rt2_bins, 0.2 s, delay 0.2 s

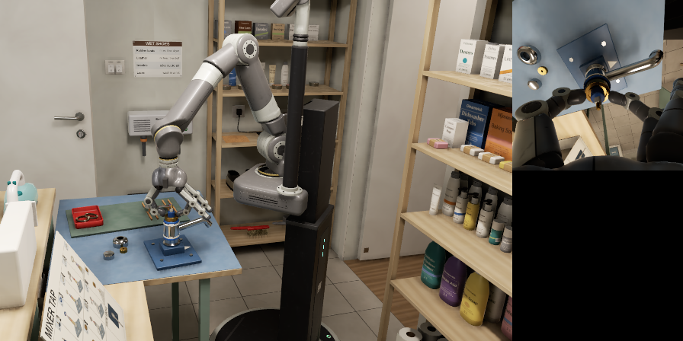R 265 401 145, -3 -1 -100, -93 -36 4, 35, tips 0 -31 158, 30 124 157, 0 28 161, -30 124 157. Base. Camera -563 1661 834, 37 -87 -33, -91 -40 5

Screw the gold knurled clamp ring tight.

0 128 127 128 128 128 49 221 128 133 127 128 126 130 128 121 125 128 126 130 128 128 128
